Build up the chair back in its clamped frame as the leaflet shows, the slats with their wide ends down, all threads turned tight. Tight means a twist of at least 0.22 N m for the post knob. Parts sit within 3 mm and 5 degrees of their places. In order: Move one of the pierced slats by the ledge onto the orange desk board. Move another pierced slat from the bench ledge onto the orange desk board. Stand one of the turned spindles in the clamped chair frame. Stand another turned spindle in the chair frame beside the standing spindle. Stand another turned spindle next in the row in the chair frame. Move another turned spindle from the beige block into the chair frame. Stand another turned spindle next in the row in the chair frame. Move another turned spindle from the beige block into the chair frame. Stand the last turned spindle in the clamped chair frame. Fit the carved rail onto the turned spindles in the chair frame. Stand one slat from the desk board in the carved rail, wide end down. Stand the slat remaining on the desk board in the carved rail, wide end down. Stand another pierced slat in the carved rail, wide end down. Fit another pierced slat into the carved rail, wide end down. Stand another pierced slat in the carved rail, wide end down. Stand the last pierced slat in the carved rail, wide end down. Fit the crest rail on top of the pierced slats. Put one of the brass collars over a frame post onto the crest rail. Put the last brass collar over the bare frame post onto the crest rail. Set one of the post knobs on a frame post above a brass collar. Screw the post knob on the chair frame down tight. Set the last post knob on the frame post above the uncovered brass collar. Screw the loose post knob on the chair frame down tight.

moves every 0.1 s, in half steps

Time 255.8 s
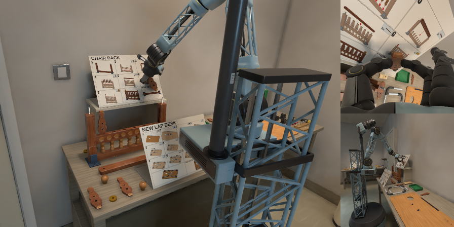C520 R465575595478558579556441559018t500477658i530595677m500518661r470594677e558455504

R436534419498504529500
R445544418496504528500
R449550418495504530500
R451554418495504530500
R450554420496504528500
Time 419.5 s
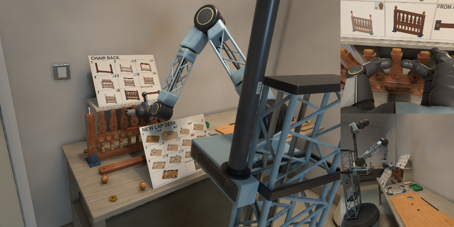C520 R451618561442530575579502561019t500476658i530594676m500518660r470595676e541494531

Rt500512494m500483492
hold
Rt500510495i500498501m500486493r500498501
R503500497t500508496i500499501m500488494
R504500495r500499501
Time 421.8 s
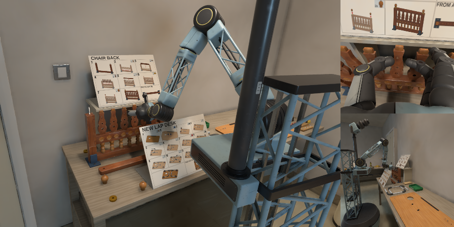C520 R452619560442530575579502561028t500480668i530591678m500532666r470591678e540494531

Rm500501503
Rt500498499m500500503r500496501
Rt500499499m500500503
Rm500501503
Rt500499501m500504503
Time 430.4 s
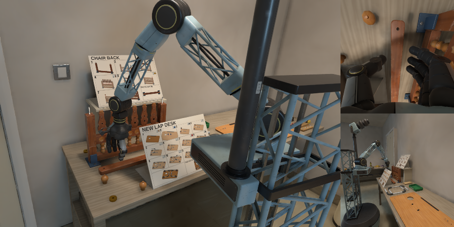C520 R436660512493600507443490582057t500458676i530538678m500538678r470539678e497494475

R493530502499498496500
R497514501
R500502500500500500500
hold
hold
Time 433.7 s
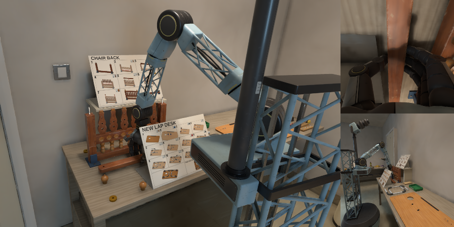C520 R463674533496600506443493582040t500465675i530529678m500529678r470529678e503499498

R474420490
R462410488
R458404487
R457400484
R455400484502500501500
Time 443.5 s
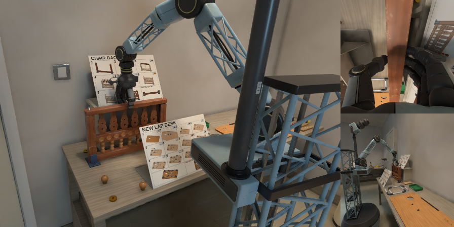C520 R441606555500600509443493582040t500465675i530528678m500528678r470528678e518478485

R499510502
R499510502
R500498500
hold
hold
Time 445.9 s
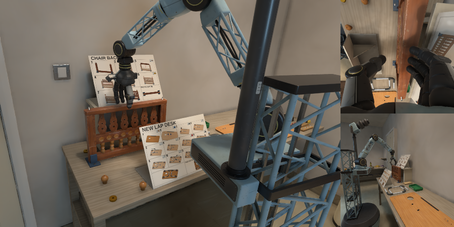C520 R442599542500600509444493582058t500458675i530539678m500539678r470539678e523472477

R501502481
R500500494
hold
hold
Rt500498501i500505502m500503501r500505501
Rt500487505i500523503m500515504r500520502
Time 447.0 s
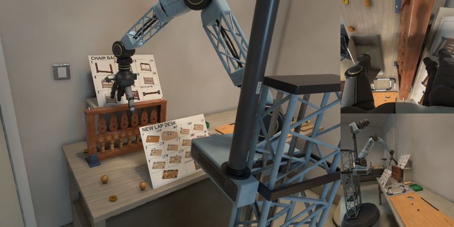C520 R442599540500600508444493582152t500411677i530614666m500587679r470619662e524471476

Rt500496499i500511491r500505495
hold
R506498489500502500500t500502500m500497500
R516496474500506500500t500507500m500493500
R525494454499512502500t500510500m500490500
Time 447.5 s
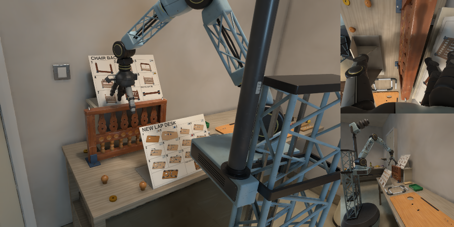C520 R443599537500600508445493584152t500411677i530624657m500587679r470619662e525470474

R527498437499516502500t500510499m500490499
R526508424498518499500t500509499m500490499
R519522413498522499500t500508499m500490499
R510534408497522501500t500507500m500490500
R504544408497522501500t500506500m500489500
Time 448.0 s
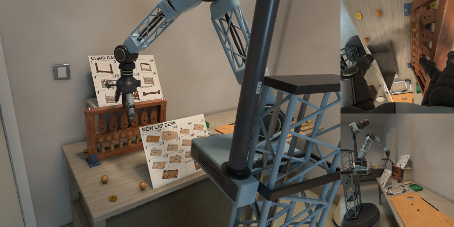C520 R449603516500600507462493592122t500424676i530624657m500570678r470619662e530465464

R500552413497522501500t500507499m500489500
R496560418496522501500t500507499m500488500
R496566422496520501500t500508499m500488500e464518470
R494572428497520501500t500508500m500488500
R494576430497520501500t500509500m500488498
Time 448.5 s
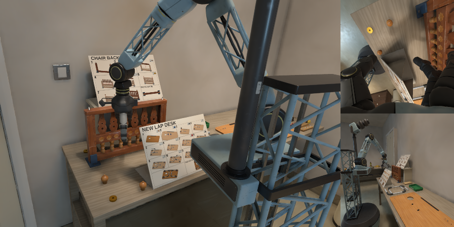C520 R448620494500600505481495598095t500434676i530624657m500553678r470619662e523469456

R496578435497520501500t500509500m500489492
R497580439497520501500t500510500m500489488
R494582440497520501500t500510500m500489485
R493584442497520501500t500509500m500496492
R495586445497518501500t500510496m500496494
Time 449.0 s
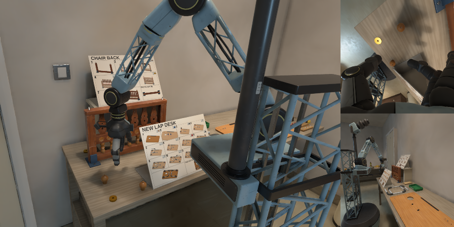C520 R446642477501600503501497600065t500447676i530624657m500535663r470619662e508479450

R496584445497518501500t500510491
R496582445499518502500t500511486
R495578449499518502500t500511485m500499499
R496570454497516501500t500508495i500499501m500496499r500505496
R495560462497514501500t500506502i500496504m500487495r500502498
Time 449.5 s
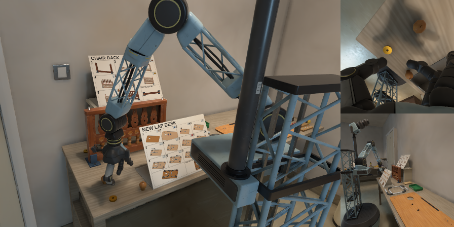C520 R445665463501600501518499598046t500464660i530624657m500533660r470620662e495492444

R497552467499512502500t500497502i500501500m500500501r500505495
R498544471499510502500t500499496i500501499m500503501
R498534476497508501500t500499496r500503497
R499520485
R500508494500502500500t500501499
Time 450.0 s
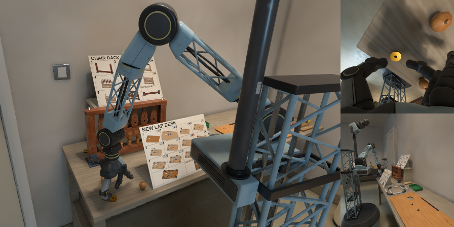C520 R444675456500600500526500597044t500464659i530624657m500532660r470618663e488500441

R501502498m500501500r500503497
hold
hold
R502516501
R503532499r500506495
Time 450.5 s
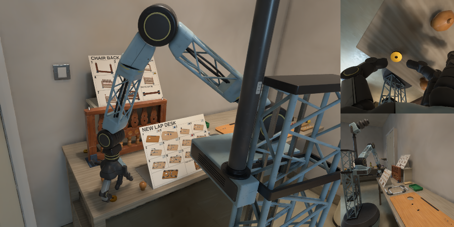C520 R444677455500600500526500596045t500465658i530625657m500533660r470616665e487501441

R502534501
R502526501
R502514501r500505496
Rr500505496
Rr500503497
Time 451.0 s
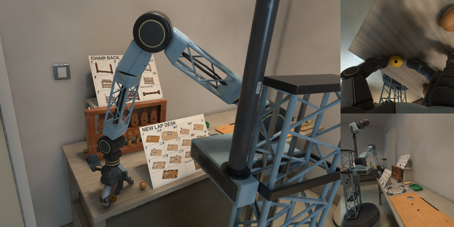C520 R444683455500600501526499597045t500465658i530625657m500533660r470621660e484505442

Rr500505496
R500500500
R500502500r500503497
R500506500r500503497
R500508500r500503497
R500498500t500501499i500499501m500498500r500503497
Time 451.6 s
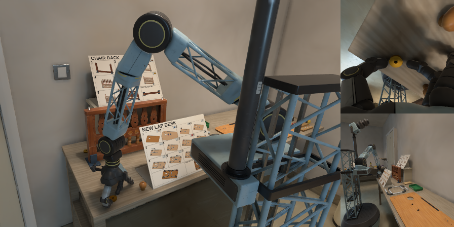C520 R444683455500600501526500597044t500465658i530625657m500533659r470622659e484506442

Rt500503499i500496504m500495499r500499500
Rt500505499i500493506m500492498r500495504
Ri500493506r500493506
Ri500492506r500492506
R501502498i500492506m500499500r500492506
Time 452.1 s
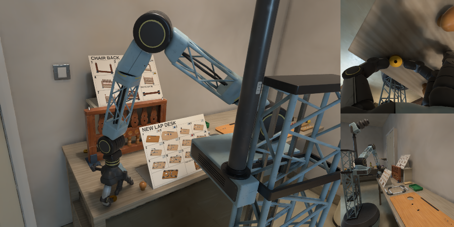C520 R444683456500600501526499596033t500469657i530617663m500525658r470617664e484505441

R501502498497500501500t500500501i500507494m500502502r500508493
R501500498t500503501m500498503
R501498498t500505501
Rt500505500m500496501
Rt500505500i500501499m500495500r500501499
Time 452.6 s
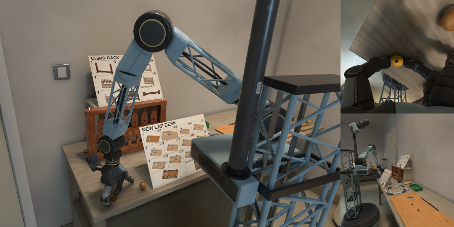C520 R444683455500600500526500597028t500473658i530625657m500524661r470625657e485505442

Rt500499500m500498499
Rt500501499i500497502m500495498r500498501
Rt500502498i500493506m500494496r500494505
Ri500493506m500496498r500493506
R500498500t500504499i500493506m500495499r500492506
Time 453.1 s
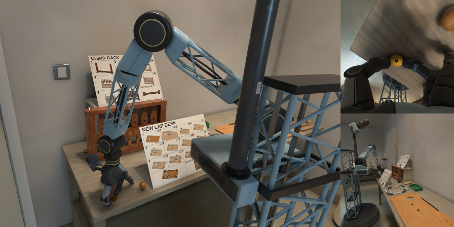C520 R444683455500600500526500597026t500473658i530619662m500522659r470619662e485505443

Ri500492506r500492506
R500496500i500492506r500493505
Rt500504498i500493505r500492505
R500498500t500505498i500493505m500494498r500492505
Ri500493504m500493497r500492505
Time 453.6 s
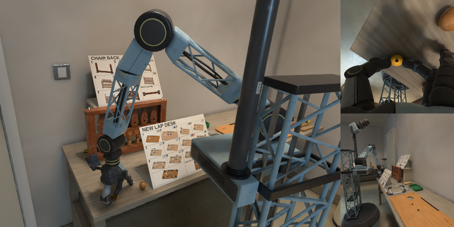C520 R444682455500600501526499596025t500473658i530612667m500522661r470610668e485504441

Rt500506497i500493505m500492496r500492505
Ri500492505m500491496r500492505
R501500498i500492505r500492505
R501482498
R501462498i500493504r500492505
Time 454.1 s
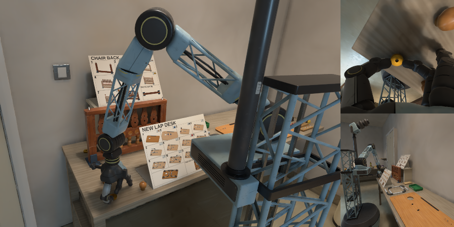C520 R444679455500600501526499597025t500474658i530604672m500522661r470603673e486503440

R501438503t500505498i500494503m500492497r500493504
R503422503t500504499m500494498r500496502
R502408501t500504498m500494497r500499500
R499400502i500497501m500493497
R503396503t500505497i500497501m500492496r500498500
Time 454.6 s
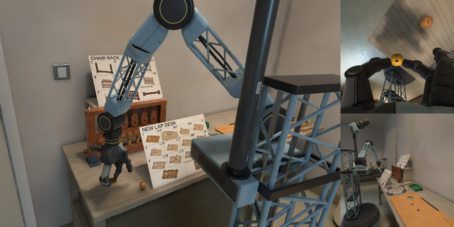C520 R444655456499600500526500596025t500474658i530598675m500522661r470598675e499488438

R505396508i500497501m500491496
R508396518t500506497i500498501r500497501
R513398528
R520404539i500499501
R525412548501502498500
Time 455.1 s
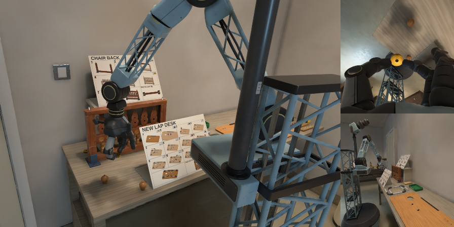C520 R448628463499600500527500596025t500474658i530596676m500522661r470595676e518471439

R531424560
R538432571500504500500
R541444581
R543454586501504498500
R545466587499504497500
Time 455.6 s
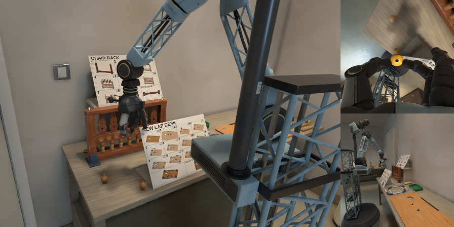C520 R459612483499600500530501595025t500474658i530595676m500522661r470595676e534462447

R544470589
R545472593500504500500
R542474594
R542478594501504498500
R542478596501504498500
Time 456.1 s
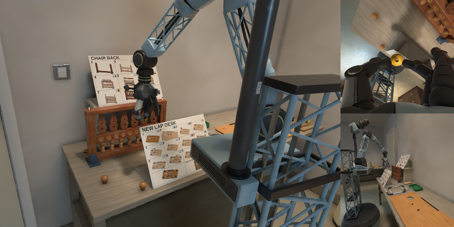C520 R471605509500600499533501594025t500474658i530595676m500522661r470595676e541459456

R540480595500504500500
R537482597500504500500
R535484598503504499500e492506527
R534486600503504499500e488508528
R532488599500504500500e485512535
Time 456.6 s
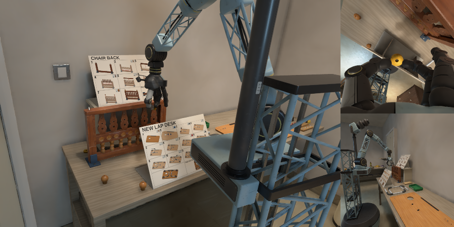C520 R481600536500600499537501593025t500474658i530595676m500522661r470595676e541460465

R531490603500504500500
R529490602502504501500
R530492600502504501500
R530492600500504500500
R528494599500504500500
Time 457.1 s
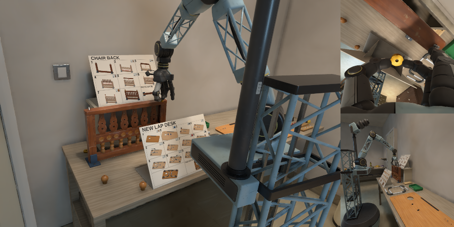C520 R489598562500600498540502591025t500474658i530581682m500522661r470595676e536465477

R525494594
R518498596502500501500
R514504595502500501500
R510508589
R503510580503500503500
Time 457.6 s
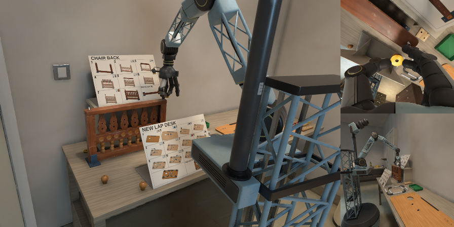C520 R496597578501600496541503591025t500474658i530517683m500522661r470595676e533470488

R497512571
R493510561508504503500
hold
R492508499
hold
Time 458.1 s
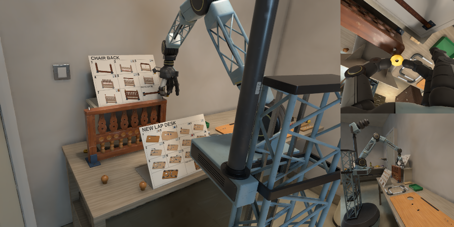C520 R496598587500600499542501591025t500474658i530594677m500522661r470595676e532473494

R499498497
hold
hold
R500500500
hold
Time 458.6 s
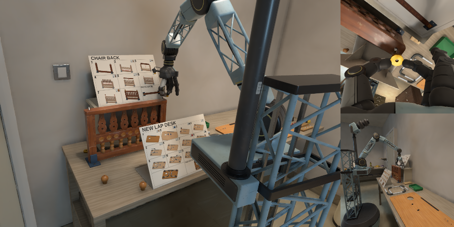C520 R495599586500600499543501590025t500474658i530595677m500522661r470595676e532473493

hold
hold
R489498502
R477500504
R473500503
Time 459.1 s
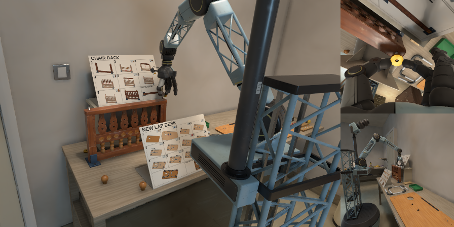C520 R492599587500600499543501590025t500474658i530595677m500522661r470595676e531474493

R480500501t500505498m500492496
R489500500t500503498i500501499m500494497r500501500
Rt500503499i500506497m500495498r500505498
R500498500i500508496r500508496
Ri500509495r500508496
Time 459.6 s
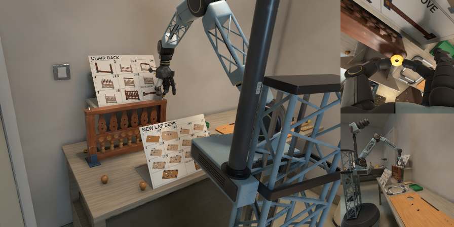C520 R490598587500600499543501590025t500474658i530601674m500522661r470600673e529475493

Ri500507496r500507496
hold
R502500501
hold
hold
Ri500501499r500501499
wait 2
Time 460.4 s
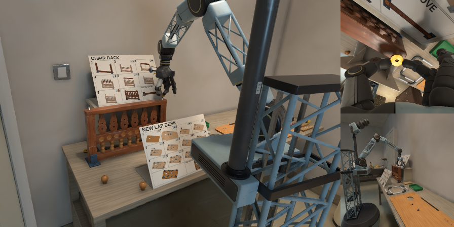C520 R490598587499600499543501590025t500474658i530606670m500522661r470606670e529474493

R500502500
R500506500
R500508500
R503508499
R503508499
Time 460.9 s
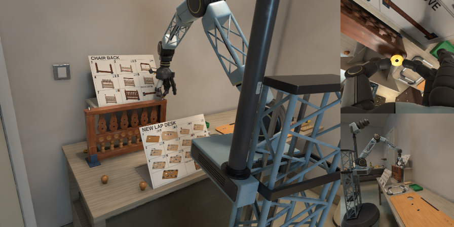C520 R490600587500600499543501590025t500474658i530607670m500522661r470607669e529475494

R502510501
R500510500
R500510500
R500510500
R500510500
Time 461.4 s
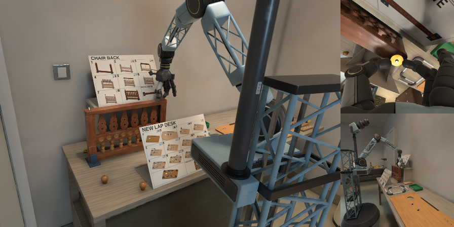C520 R490603587499600499543501590025t500474658i530607670m500522661r470607669e528476495

R500510500
R500510500
R500510500
R500498500t500504498i500499501m500495498r500499501
Rt500505497i500497502r500497502
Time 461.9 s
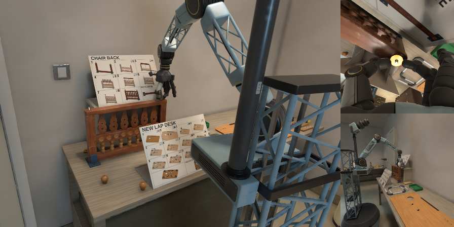C520 R490604587499600499543501590025t500473659i530606670m500522660r470606670e528476495

Ri500496503
Ri500496502r500496503
hold
hold
Rt500502499m500497499r500499500
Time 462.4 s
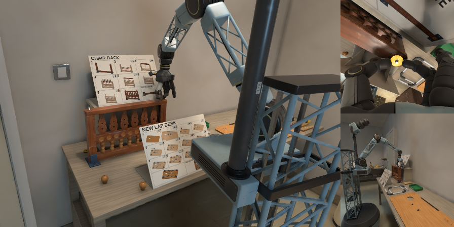C520 R490604587499600499543501590025t500474658i530602673m500522660r470602673e528476495

Rt500501500i500501500m500499500r500501499
Rt500499500m500501500
R503500499500498500500i500501500r500502499
Rt500498500m500502500
R500496500500500500500t500496500i500509495m500505500r500509494
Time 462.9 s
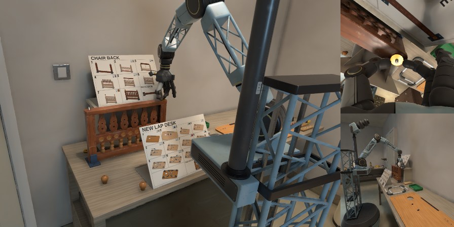C520 R490604587500600499542501591027t500473658i530603672m500523661r470604672e528476495

R500478500t500493500i500515490m500508500r500514491
R498462495t500492500i500515490m500509500r500514490
R487466472500498500500t500494500i500511491r500511492
R473482445501494498500i500508493r500509493
R463498421503490497500
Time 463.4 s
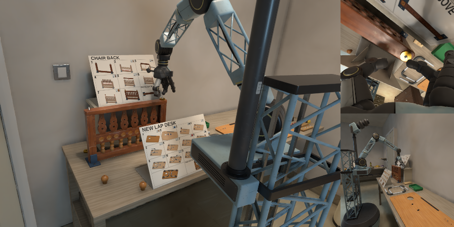C520 R486598579500600500539500592044t500465658i530621659m500533661r470622659e530472490

R458504410503488497500i500504497
R456506403501488496500i500502498
R456506405501490496500
R456508403501490496500
R456508405501488498500i500504496
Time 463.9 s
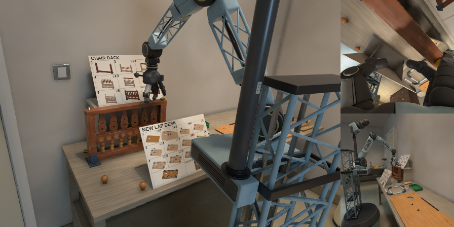C520 R474599553503600502529497596045t500464658i530620661m500533661r470624657e531467475

R456508405501488498500i500505496
R456508405501488496500
R451508406501488496500i500504496e490498452
R451512408501488496500i500501499e484502456
R447516411501486496500e481504463
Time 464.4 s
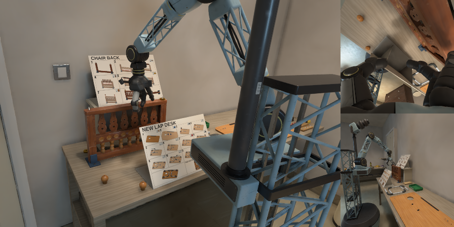C520 R461602527505600505518494598045t500464658i530625657m500533661r470624657e529466463

R444518414501484496500e476508468
R441522417499484496500e469514469
R438526420499484497500
R434530423499484497500
R432532429499484497500
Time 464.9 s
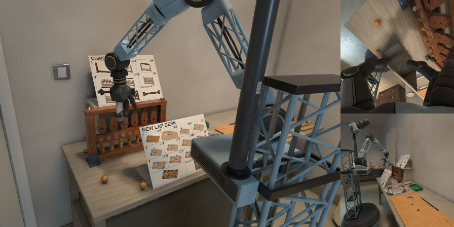C520 R444609505508599506502493600045t500464658i530624657m500533661r470624657e520470455

R429536432499482496500
R425538437499480496500
R424542440499480497500
R422544446497480497500
R421544448497480497500
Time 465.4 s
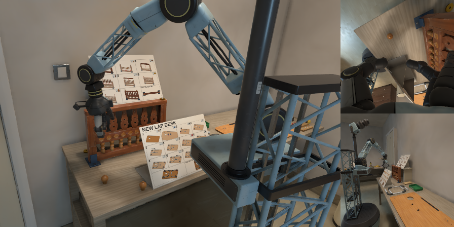C520 R423621489512599507484495599045t500464658i530624657m500533661r470624657e504482450

R421546448497480497500
R423544449499480497500
R425542449497482497500
R432540454496484499500e450560484
R438536460498484499500e456556486
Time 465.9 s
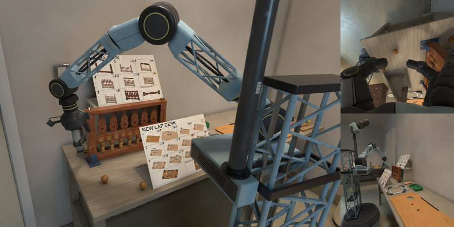C520 R403632475515599508467498594045t500464658i530624657m500533661r470624657e489499446

R447530466498486499500e465550491
R455526471498488499500
R466520477498492499500
R473514482498494499500
R484508490
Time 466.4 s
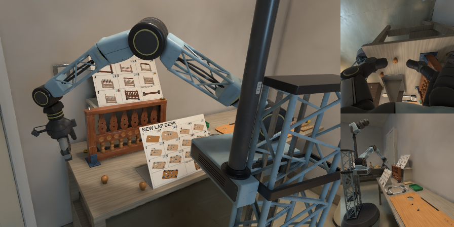C520 R393638468516598508458500591045t500464658i530624657m500533661r470624657e481511445

hold
hold
hold
B501500500
R502500501 B508500500
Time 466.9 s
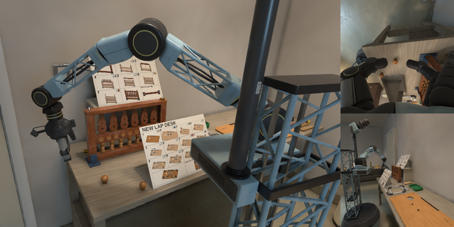C520 R392638468516598508458500591045t500464658i530624657m500533661r470624657e480512445

B520500500
B534500500
B545500500
B554500500
B559500500
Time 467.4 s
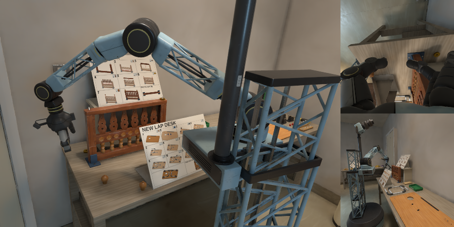C520 R384638489516598508458499591045t500464658i530624657m500533661r470624657e473511463

B560500500
B557500500
B551500500
B541500500
B528500500
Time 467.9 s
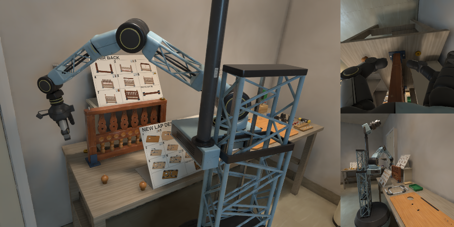C520 R373639514516598507458500591045t500464658i530624657m500533661r470624657e461511489

B514500500
hold
hold
hold
hold
